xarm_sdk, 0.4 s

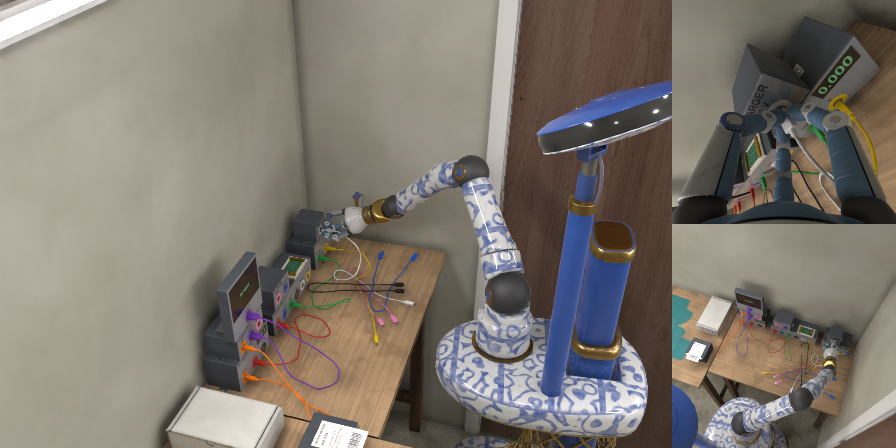R 625 -377 963, 90 -6 -44, -44 6 -90, 7, tips 0 -6 142, 12 7 144, -13 6 144. Base. Camera 140 1453 2189, 20 -82 -54, -98 -21 -4
arm.set_servo_cartesian([625.4, -376.6, 963.1, -116.1, 1.6, -94.4])
arm.set_gripper_position(43)
arm.move_thumb(0.0, -6.5, 141.8)
arm.move_index(11.9, 6.6, 144.5)
arm.move_middle(-13.1, 6.4, 144.5)
base.move(0.0, 0.0, 0.0)

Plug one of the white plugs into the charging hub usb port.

arm.set_servo_cartesian([634.3, -376.4, 963.8, -115.9, 1.6, -94.5])
arm.set_gripper_position(98)
arm.move_thumb(0.0, 1.5, 137.8)
arm.move_index(-23.2, -6.5, 116.4)
arm.move_middle(22.9, -5.7, 116.4)
base.move(0.2, 0.0, 0.0)
